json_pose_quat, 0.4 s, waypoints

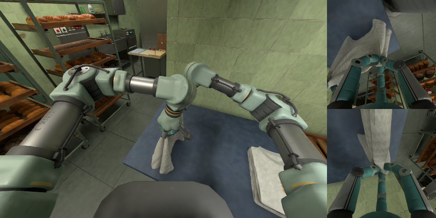R 578 -88 340, 29 16 -94, 75 58 33, 4, tips 0 -10 146, 11 6 147, -6 4 148. L 389 -10 340, 6 15 -99, -92 39 0, 4, tips 0 1 147, 11 -9 147, -12 -9 146. Base. Head 0 42. Camera 111 -1 743, 74 0 -67, 0 -100 0
{"right": {"position": [0.578, -0.088, 0.340], "rotation": [0.097, 0.438, 0.883, 0.139], "gripper": 0.004, "thumb": [0.000, -0.010, 0.146], "index": [0.011, 0.006, 0.147], "middle": [-0.006, 0.004, 0.148]}, "left": {"position": [0.389, -0.010, 0.340], "rotation": [0.070, -0.552, 0.830, 0.047], "gripper": 0.004, "thumb": [0.000, 0.001, 0.147], "index": [0.011, -0.009, 0.147], "middle": [-0.012, -0.009, 0.146]}, "base": [0.000, 0.000, 0.000], "head": [0.000, 0.734]}

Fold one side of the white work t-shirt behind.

{"right": {"position": [0.566, -0.118, 0.333], "rotation": [0.095, 0.438, 0.882, 0.148], "gripper": 0.041, "thumb": [0.000, 0.020, 0.124], "index": [-0.025, -0.014, 0.113], "middle": [0.033, -0.019, 0.108]}, "left": {"position": [0.377, -0.040, 0.333], "rotation": [0.050, -0.553, 0.831, 0.033], "gripper": 0.041, "thumb": [0.000, -0.030, 0.122], "index": [-0.026, 0.015, 0.112], "middle": [0.023, 0.013, 0.114]}}
